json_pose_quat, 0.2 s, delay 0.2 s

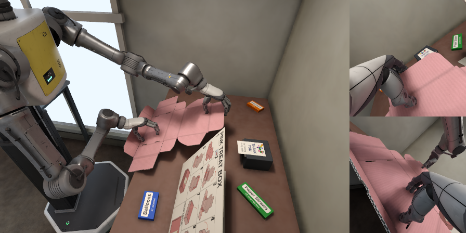R 472 -22 804, 47 -14 -87, 88 18 44, 69, tips 12 9 134, 25 94 135, 7 94 135, -11 94 131. L 802 -36 941, 14 -4 -99, -95 29 -14, 70, tips 12 -8 134, 25 -95 136, 6 -94 135, -11 -95 131. Base. Camera 553 -761 1551, 5 76 -65, 100 -8 -1
{"right": {"position": [0.472, -0.022, 0.804], "rotation": [0.231, 0.632, 0.732, 0.102], "gripper": 0.069, "thumb": [0.012, 0.009, 0.134], "index": [0.025, 0.094, 0.135], "middle": [0.007, 0.094, 0.135], "ring": [-0.011, 0.094, 0.131]}, "left": {"position": [0.802, -0.036, 0.941], "rotation": [0.041, -0.593, 0.802, -0.058], "gripper": 0.070, "thumb": [0.012, -0.008, 0.134], "index": [0.025, -0.095, 0.136], "middle": [0.006, -0.094, 0.135], "ring": [-0.011, -0.095, 0.131]}, "base": [0.000, 0.000, 0.000]}

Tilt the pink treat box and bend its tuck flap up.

{"right": {"position": [0.476, -0.025, 0.796], "rotation": [0.234, 0.632, 0.731, 0.106], "gripper": 0.072, "thumb": [0.012, 0.007, 0.134], "middle": [0.007, 0.097, 0.136], "ring": [-0.011, 0.095, 0.131]}, "left": {"position": [0.797, -0.034, 0.948], "rotation": [0.103, -0.585, 0.791, -0.147], "gripper": 0.069, "thumb": [0.011, -0.009, 0.134], "index": [0.025, -0.093, 0.135], "ring": [-0.011, -0.094, 0.131]}}
